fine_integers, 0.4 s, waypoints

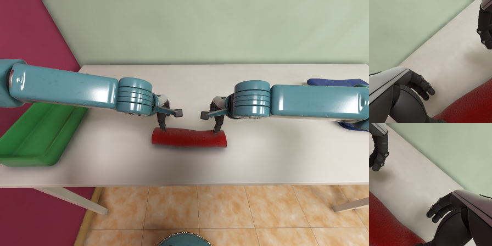R 503 -105 902, 1 8 -100, 100 -2 1, 54, tips 15 12 124, 21 81 125, 4 82 126. L 513 68 902, 1 -9 -100, -100 2 -1, 51, tips 15 -14 125, 22 -80 126, 4 -80 125. Base. Head 0 50. Camera 172 0 1292, 64 0 -77, 0 -100 0
50312,-10466,90241,-22027,-21683,-1066,5412,1456,1234,12446,2131,8127,12543,364,8164,12556,51317,6758,90154,21605,-22050,1091,5134,1466,-1361,12461,2153,-8014,12584,392,-7976,12544,0,0,0,-18,8723

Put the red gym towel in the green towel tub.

49029,-10371,89751,-22570,-21682,-1780,6771,1514,420,12451,2135,8952,12547,410,8913,12558,50074,6755,89761,21580,-22614,1775,6462,1556,-523,12464,2156,-8799,12589,388,-8824,12545,8,4,0,-20,8722
